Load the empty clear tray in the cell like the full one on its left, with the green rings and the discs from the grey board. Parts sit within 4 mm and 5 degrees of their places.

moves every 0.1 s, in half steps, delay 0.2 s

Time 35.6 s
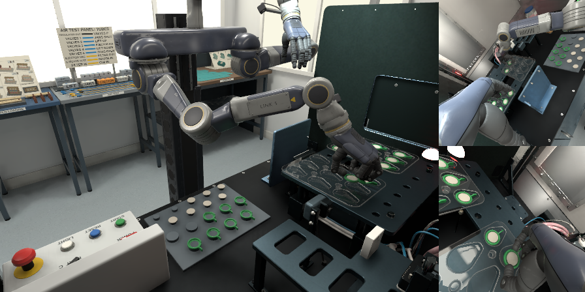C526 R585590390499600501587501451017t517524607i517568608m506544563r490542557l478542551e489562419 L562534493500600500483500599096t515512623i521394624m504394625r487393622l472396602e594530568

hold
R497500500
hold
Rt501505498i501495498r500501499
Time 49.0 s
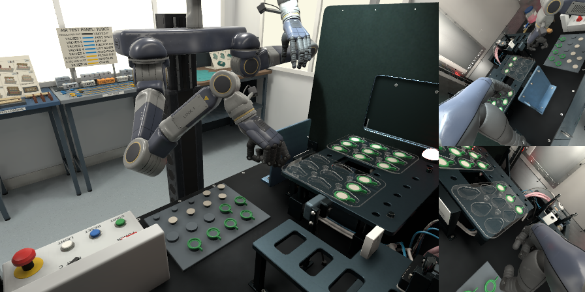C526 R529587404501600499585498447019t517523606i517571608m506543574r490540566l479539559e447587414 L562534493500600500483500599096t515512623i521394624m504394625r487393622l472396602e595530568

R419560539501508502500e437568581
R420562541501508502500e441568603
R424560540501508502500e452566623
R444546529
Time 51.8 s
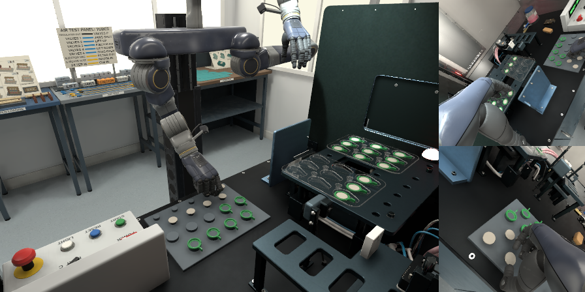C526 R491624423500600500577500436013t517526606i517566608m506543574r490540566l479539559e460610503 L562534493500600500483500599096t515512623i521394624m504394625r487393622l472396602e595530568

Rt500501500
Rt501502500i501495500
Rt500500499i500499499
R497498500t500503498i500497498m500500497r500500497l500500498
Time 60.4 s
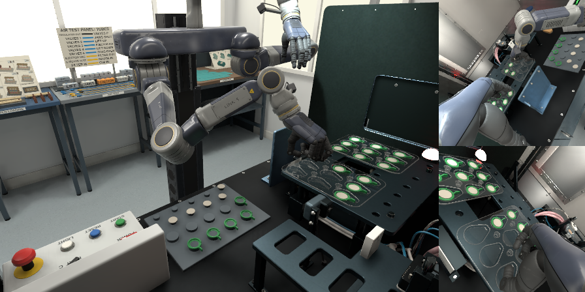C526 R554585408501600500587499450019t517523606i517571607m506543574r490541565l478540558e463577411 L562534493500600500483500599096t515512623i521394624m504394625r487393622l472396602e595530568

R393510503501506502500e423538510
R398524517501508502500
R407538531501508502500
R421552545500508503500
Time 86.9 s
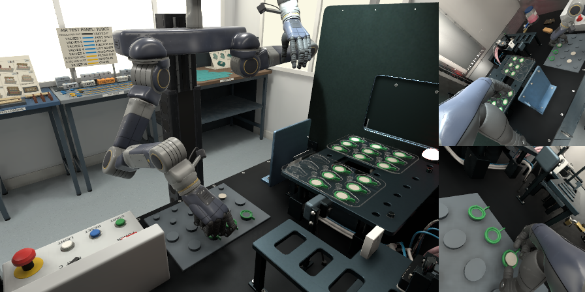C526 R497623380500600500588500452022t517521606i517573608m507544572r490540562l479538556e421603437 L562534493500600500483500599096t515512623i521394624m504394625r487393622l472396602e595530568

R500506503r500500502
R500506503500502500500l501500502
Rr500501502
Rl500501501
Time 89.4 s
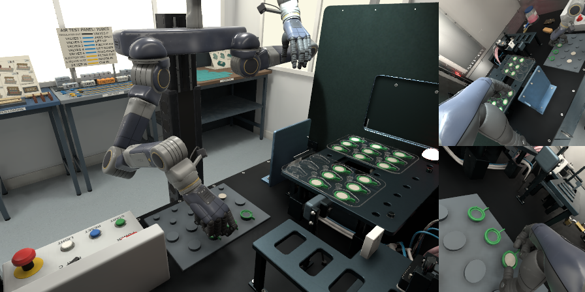C526 R497622380500600500587500451022t517521606i517573608m507543574r490540566l478539559e421603437 L562534493500600500483500599096t515512623i521394624m504394625r487393622l472396602e595530568

R497510502
R498508501
hold
hold
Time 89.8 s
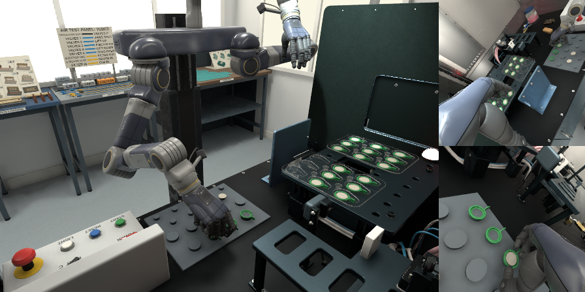C526 R497623380500600500587500451022t517521606i517573608m507543574r490540566l478539559e421604438 L562534493500600500483500599096t515512623i521394624m504394625r487393622l472396602e595530568

hold
R498500501t500505500i500495500
hold
Ri500495500
R498500501t500502500i500495500
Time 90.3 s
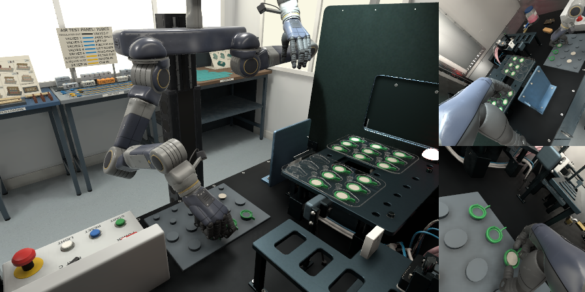C526 R497624380500600500587500451017t517524606i517569608m507543574r490540566l478539559e421604438 L562534493500600500483500599096t515512623i521394624m504394625r487393622l472396602e595530568

Rt500499500i500498500
R498498501t500502499i501496498m500500498r500500498l500500498
R498490501t500505498i501495497m500500497r500500497l501500497
R501478502m500500497r500500497
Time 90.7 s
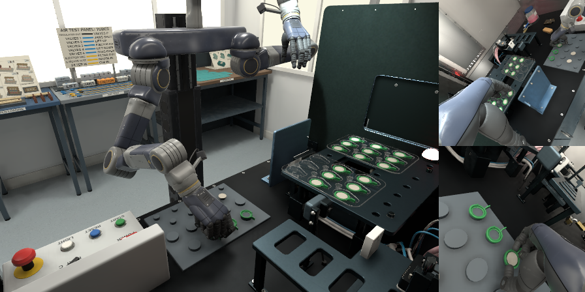C526 R497624380500600500587500451017t517524606i517567608m507543574r490541566l478539559e421604438 L562534493500600500483500599096t515512623i521394624m504394625r487393622l472396602e595530568

R509460508t501507498i501493498m500500497r500500497l501501497
R521444514m500500497r500500497
R541434523m500500497r500500497l500500498e514470450
R559432532m500500497r500500497l500500498e525464444
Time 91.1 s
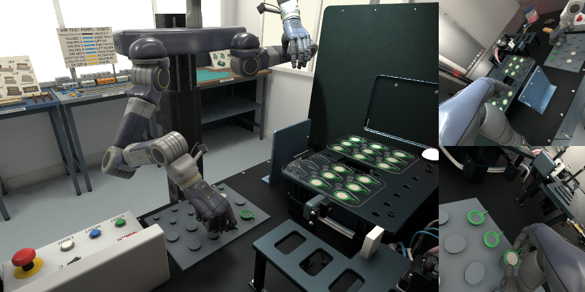C526 R500616381500600500587500451016t517524607i517568608m507543569r490540562l479540555e422601433 L562534493500600500483500599096t515512623i521394624m504394625r487393622l472396602e595530568

R568432538e538462442
R571434538m500500497r500501497l500501498e548460444
R570436539e555458446
R570436539e560456450
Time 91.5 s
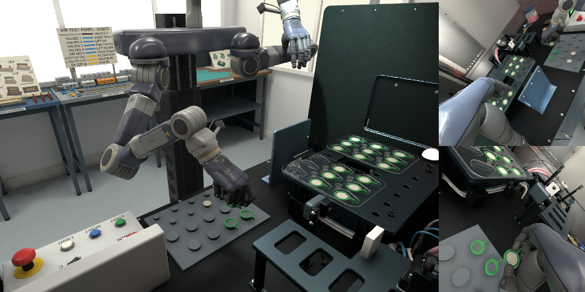C526 R514601389500600500587500451016t518524607i517568608m507544566r490541559l479540553e429593421 L562534493500600500483500599096t515512623i521394624m504394625r487393622l472396602e595530568

R574442541m500501498r499501499l500501499e568454457
R578448543e572454466
R581460548e575460476
R584474551t500506497m500501499r500501499l500500499e577466485
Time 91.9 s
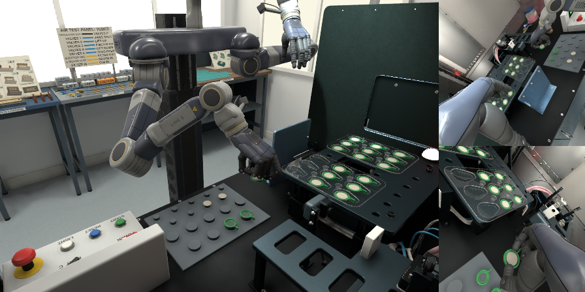C526 R528590397500600500587500451016t518524607i517568608m507544564r490542557l478542552e440585413 L562534493500600500483500599096t515512623i521394624m504394625r487393622l472396602e595530568

R584486554
R584494554
R586500554
R586502554
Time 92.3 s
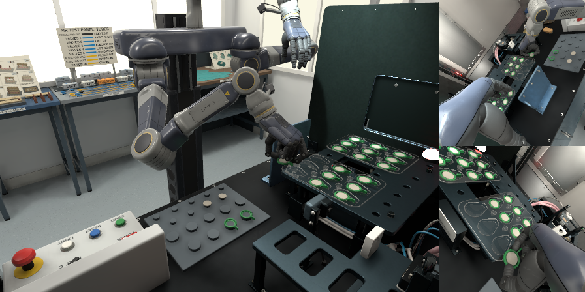C526 R549585409500600500587501451017t518525607i517568608m507545563r490543556l478542551e461576410 L562534493500600500483500599096t515512623i521394624m504394625r487393622l472396602e595530568

R584502554e573476518
R581506551e569476522
R564520541e551490523
R544530529
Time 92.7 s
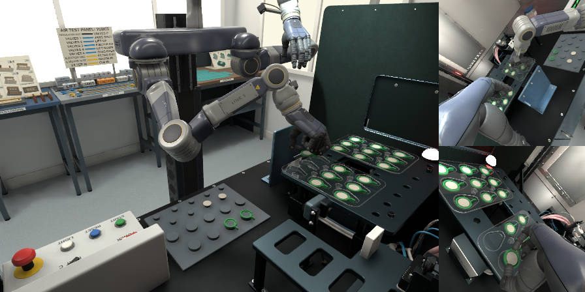C526 R568586421499600500587501451017t518525607i517568608m507545563r490543556l478542551e478571415 L562534493500600500483500599096t515512623i521394624m504394625r487393622l472396602e594530568

R520530515500500497500
R502520503
R497510500
hold
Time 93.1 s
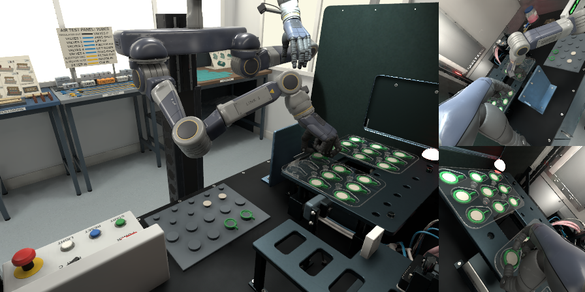C526 R574592425500600500587500451017t518525607i517568608m507545563r490543556l478542551e481573418 L562534493500600500483500599096t515512623i521394624m504394625r487393622l472396602e595530568

hold
hold
R496498501t500503499i501496499
R494496499t499500500i500499500
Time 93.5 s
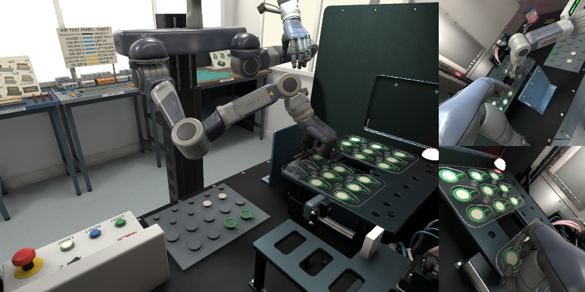C526 R574593425500600500587500451017t518525607i517568608m507545563r490543556l478542551e481573418 L562534493500600500483500599096t515512623i521394624m504394625r487393622l472396602e595530568

Rt500498500i500502500
R497496500t500497500i500503500
R497488500t500498500m500500501r500500501l500500501
R492476499t499500500m500499505r500500503l500499504
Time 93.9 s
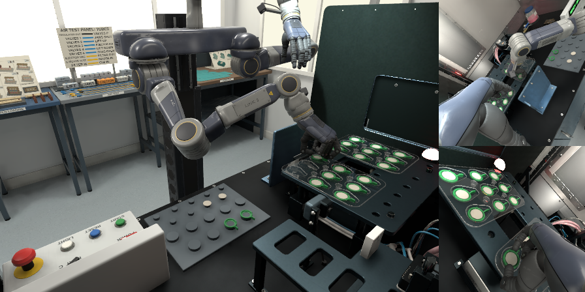C526 R574592425500600500587500451018t517524607i517569609m507545563r490543556l478542551e481573418 L562534493500600500483500599096t515512623i521394624m504394625r487393622l472396602e595530568

R471468492t500501500i500500499m500498507r500499503l501497504
R445466479m500498508r500498507l501499504
R418476468m500500506
R402490463m500500504r500500504l500500502e423520474
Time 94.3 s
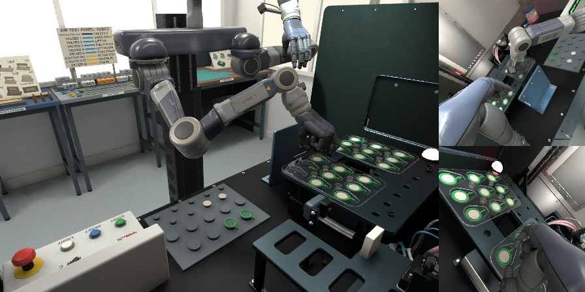C526 R568587422501600500587499451019t517523607i517570608m507543570r490541560l478539555e478572415 L562534493500600500483500599096t515512623i521394624m504394625r487393622l472396602e595530568

R395498461501502502500r500500502l500500502e414524479
R394500459m500500501r500500502e415526486
R393502462500504500500l500500502e415530496
R393504465500506500500e414532504
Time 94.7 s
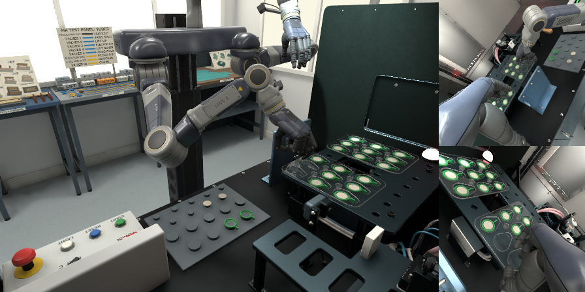C526 R547585414501600500587499450019t517523607i517570608m507543574r490541565l478540557e460578411 L562534493500600500483500599096t515512623i521394624m504394625r487393622l472396602e595530568

R394516472501508502500e416536516
R395532481500510503500e414546530
R401548492500510503500e416556546
R407560502501508502500l501499501e419564565
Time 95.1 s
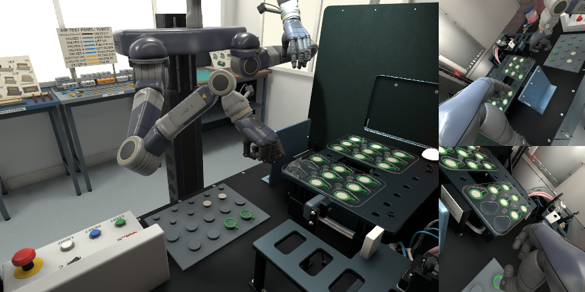C526 R524589407501600500584499445019t517523607i517570608m507543574r490541566l478540559e441587414 L562534493500600500483500599096t515512623i521394624m504394625r487393622l472396602e595530568

R411566510501508502500
R415568512500508500500
R417570512500508500500
R423572513500508503500e462558635
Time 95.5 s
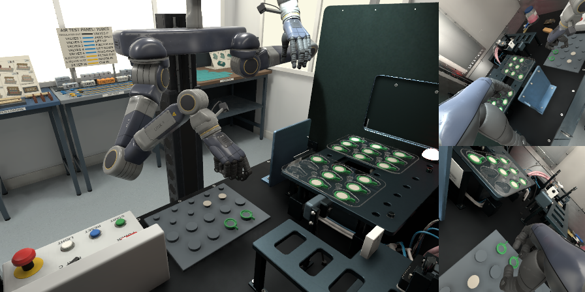C526 R504603408501600500580499440019t517523607i517570608m507543574r490541566l479539560e424602433 L562534493500600500483500599096t515512623i521394624m504394625r487393622l472396602e595530568

R443570509500506503500
R465564505501504502500
R481550502501504502500
R493530501
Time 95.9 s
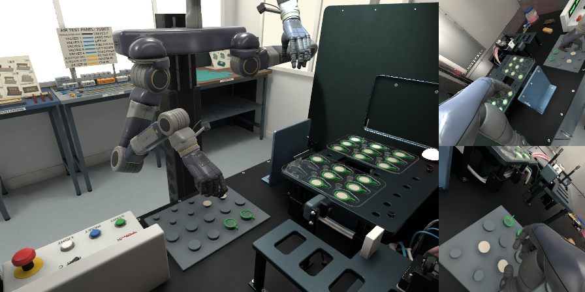C526 R493617410501600500578500437019t517523607i517570608m507543574r490541566l479539560e419611455 L562534493500600500483500599096t515512623i521394624m504394625r487393622l472396602e595530568

R497514500
hold
hold
hold
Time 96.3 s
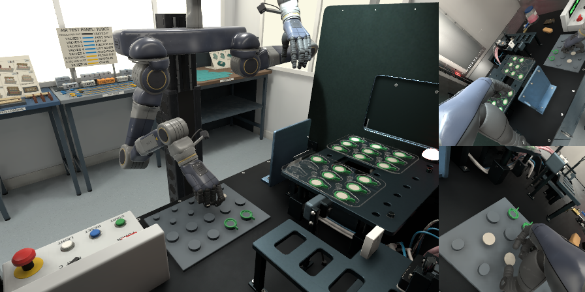C526 R492623410500600500577500436019t517523607i517570608m507543574r490541566l479539560e421614466 L562534493500600500483500599096t515512623i521394624m504394625r487393622l472396602e595530568

R498506501t500505500i500495500
R498512501499500498500
R498510501i500495500
Ri500495500
Rt500501499i500495500
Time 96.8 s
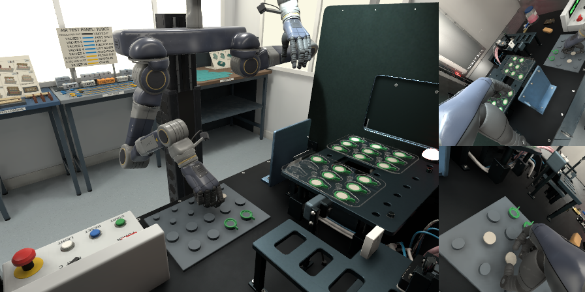C526 R492624410500600500577500436012t517527607i517566608m507543574r490541566l479539560e421614468 L562534493500600500483500599096t515512623i521394624m504394625r487393622l472396602e595530568

Rt500502500i500495500
Rt500500499i500499499
R498498501t500503498i500497498m500500497r500500497l500500498
R497490500500498500500l501500497
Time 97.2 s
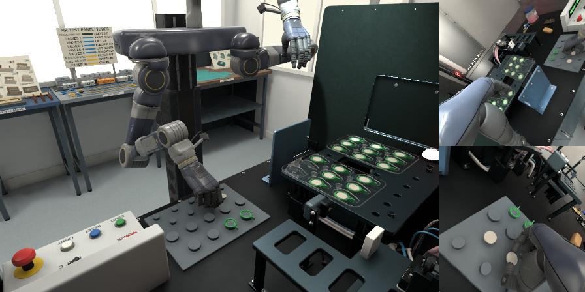C526 R492624410501600500577500436011t517527607i518563608m507543574r490541566l479539560e421614468 L562534493500600500483500599096t515512623i521394624m504394625r487393622l472396602e595530568

R500482497500496500500t501504498i501495498m500500497r500500497
R514482479500494500500m500500497r500500497l501501497e493488439
R529484462500492500500t500503499m500500497r500500497
R543488445500490500500m500500497r500500497l500500498
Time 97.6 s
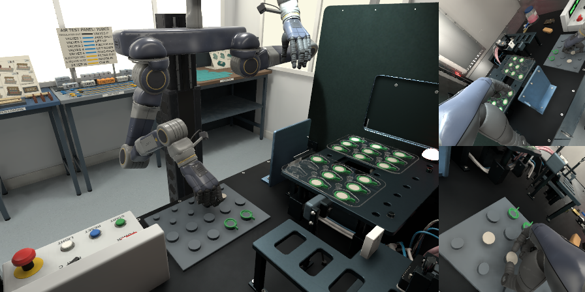C526 R492622409500600500578500437010t518529607i518564608m507544570r490540563l479539557e421613462 L562534493500600500483500599096t515512623i521394624m504394625r487393622l472396602e595530568

R552494433500488500500m500500497r500500497l500500498
R553498432499488498500
R548504439499488498500
R533508458499492498500m500501498r500501499l500501499
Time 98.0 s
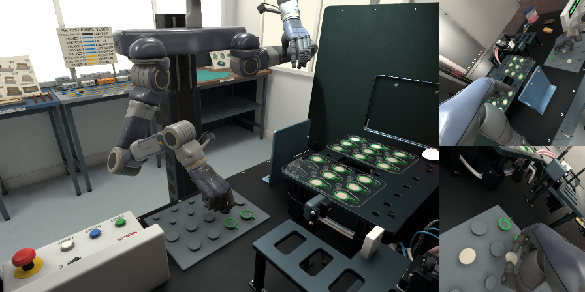C526 R502620396499600501583501444010t518528607i518563608m507544566r490540559l479540554e421605440 L562534492500600500483500599096t515512623i521394624m504394625r487393622l472396602e595530568

R514512482499496498500e502490486
R500512497
Rr499501499l500501499
R498502501
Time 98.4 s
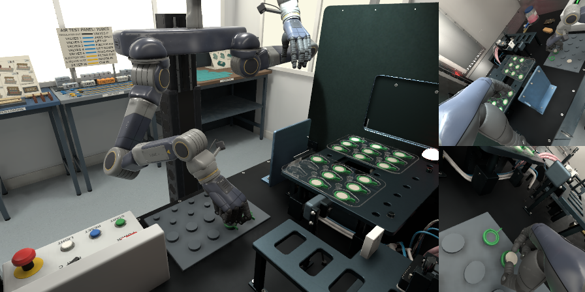C526 R509622389500600500586501448010t518528607i518563608m507545564r490541558l479541553e423602434 L562534493500600500483500599096t515512623i521394624m504394625r487393622l472396602e595530568

hold
hold
hold
R498500501
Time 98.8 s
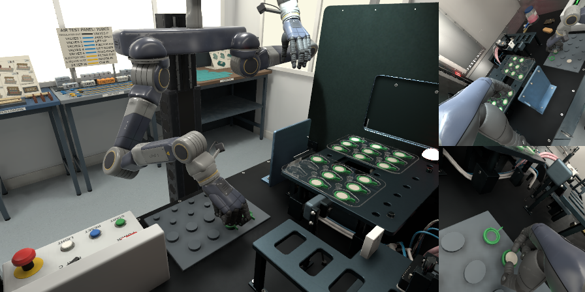C526 R509622389500600500586500448010t518528607i518563608m507545564r490542557l478541552e423602434 L562534493500600500483500599096t515512623i521394624m504394625r487393622l472396602e595530568

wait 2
Rt499503498
Rt499502499i500497499
Rt500499500i500501500
Rt500498500i500502500
Rt500496501i500503500
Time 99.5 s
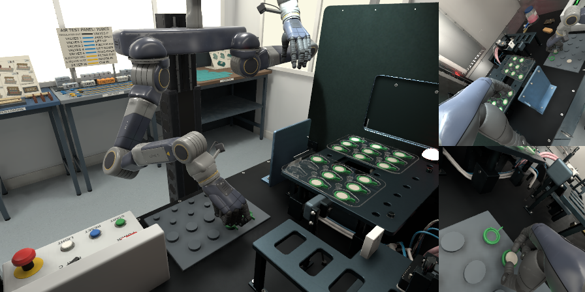C526 R509623389500600500586500448010t518529607i518564608m507545564r490542557l478541552e423602434 L562534493500600500483500599096t515512623i521394624m504394625r487393622l472396602e595530568

Rt499493500i499508500m500499503r500500502l500499502
Rt499494500i499508499m500499506r500499504l500500503
Rt499497499m500500506l500500504
Rm500500506r501498504l500500503
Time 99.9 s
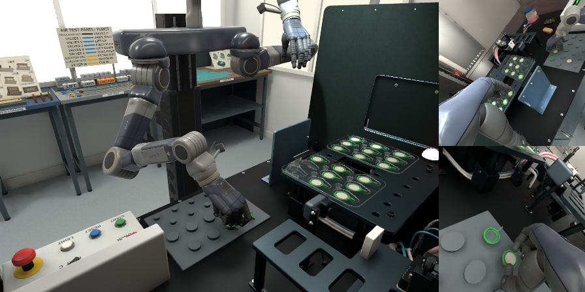C526 R509623389500600500586500448019t517523607i517569608m507544566r490542558l478541553e423602434 L562534493500600500483500599096t515512623i521394624m504394625r487393622l472396602e595530568

R498502501r500498503l501498504
R500506503500502500500m500500503r500499503
R501506504l501499503
Rr500501502
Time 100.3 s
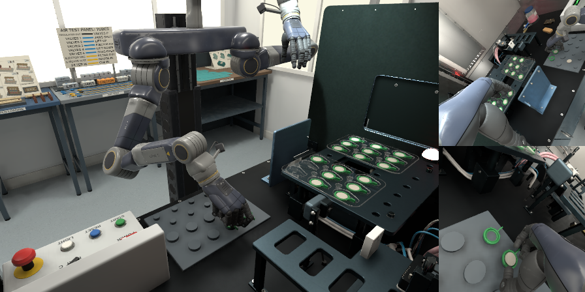C526 R509623389500600500585500448022t517521607i517573607m507544573r490539563l478540558e423603435 L562534493500600500483500599096t515512623i521394624m504394625r487393622l472396602e595530568

hold
hold
R498500501t500505500i500495501
R497502500
Rt501504500i501495500
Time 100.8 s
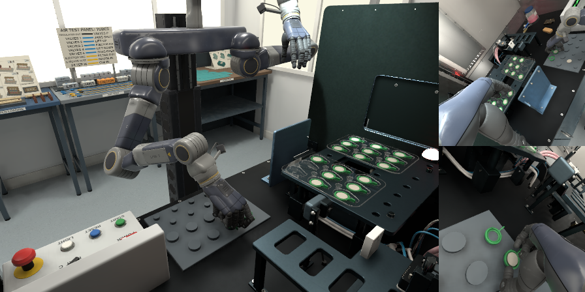C526 R509624389500600500585500447022t517521607i517573607m507544574r490540566l479539560e423603435 L562534493500600500483500599096t515512623i521394624m504394625r487393622l472396602e595530568

R498500501t501501500i501494500
Rt500499499i500498499
R498498501t500502498i501496498m500500498r500501498l500500498
R498490501t500504498i501496497m500500497r500500497
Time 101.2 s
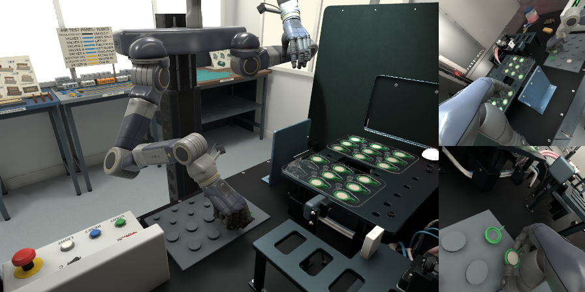C526 R509624389500600500585500447017t517524607i517568609m507544574r490540566l479539560e423603435 L562534493500600500483500599096t515512623i521394624m504394625r487393622l472396602e595530568

R500478503t500503499i500497499m500500497l501500497
R507458505t500505498i501494498m500500497r500500497
R516440508i501493498m500500497r500500497l501500498
R531428514t500506498i501492497m500500497l500500498
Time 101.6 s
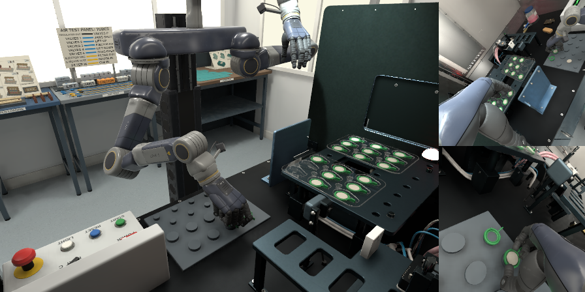C526 R509622389500600500585500447016t517524606i517568608m507544571r490540563l479539558e423602434 L562534493500600500483500599096t515512623i521394624m504394625r487393622l472396602e595530568

R547422521500498500500m500500497r500500497l500500498e536456436
R556418525e545448434
R557420526500498500500m500500497r500501497l500501498e554446439
R561424528e563446447
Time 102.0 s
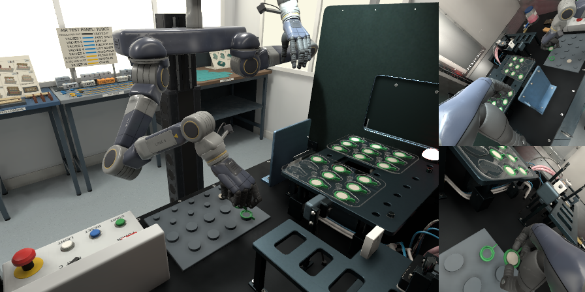C526 R517605392500600500585500448016t517525607i517568608m507544567r490540560l479540555e431592420 L562534493500600500483500599096t515512623i521394624m504394625r487393622l472396602e595530568

R566432532502498499500m500500497l500501498e568446457
R573446537
R579460542499498498500m500501498r500501499l500501498
R584478545499496498500
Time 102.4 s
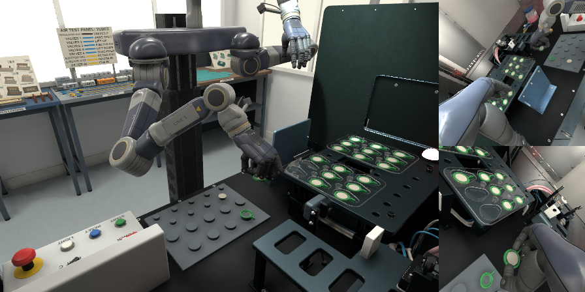C526 R531589399500600500586500449016t517525607i517568608m507544564r490541557l478541552e446581410 L562534493500600500483500599096t515512623i521394624m504394625r487393622l472396602e595530568

R586492547
R585500550r499501499e575476504
R581506548e571478510
R564520536499498498500e552492515
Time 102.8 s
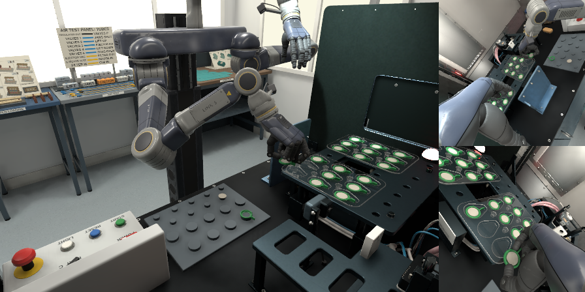C526 R550586409500600500587500451017t517525607i517568608m507545562r490542557l478542551e463575410 L562534493500600500483500599096t515512623i521394624m504394625r487393622l472396602e595530568

R544532526
R518530514
R504520505
R497510500
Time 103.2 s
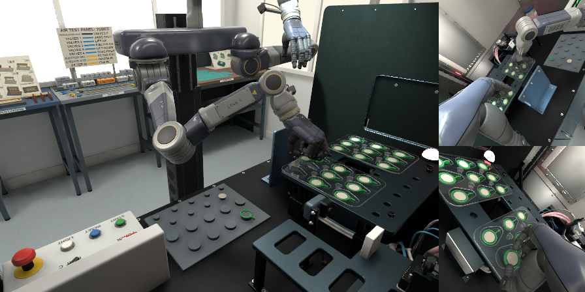C526 R563591416500600500588500452017t517525607i517568608m507545562r490542556l478542551e471575413 L562534493500600500483500599096t515512623i521394624m504394625r487393622l472396602e595530568

hold
hold
hold
R496498501t500503499i501496499
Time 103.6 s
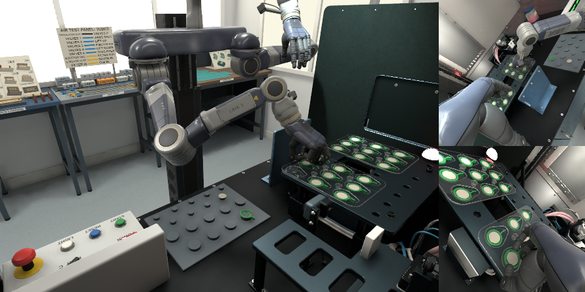C526 R563593416500600500587500452017t517525607i517568608m507545562r490542556l478542551e471576413 L562534493500600500483500599096t515512623i521394624m504394625r487393622l472396602e595530568

R496496501t500499500i500499500
Rt500498500i500502500
R497496500t500498500
R497488500t500499500i500503500m500499502r500499501l500499501
R492478499m500499506r500497503
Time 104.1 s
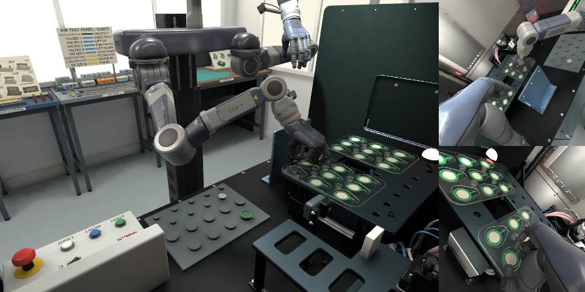C526 R563592416501600500587499452019t517523607i517569608m507545562r490542556l478542551e471575413 L562534493500600500483500599096t515512623i521394624m504394625r487393622l472396602e595530568

R473470496r500499506l501498505
R450468489m500500506r500499505l501499504
R424476478m500500506
R408488474r500500502l500500502e428516486
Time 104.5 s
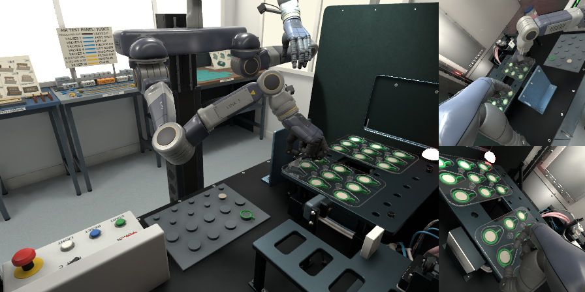C526 R558587415501600500587499451020t517523607i517571608m507544569r490540561l478540555e468574411 L562534493500600500483500599096t515512623i521394624m504394625r487393622l472396602e595530568

R399498473501502502500m500500503r500500502e421520491
R399502476501506502500r500500502l500500502e422526501
R401514484501508502500r500500502e422536514
R404528495501508502500r500500502l501500502e420544525
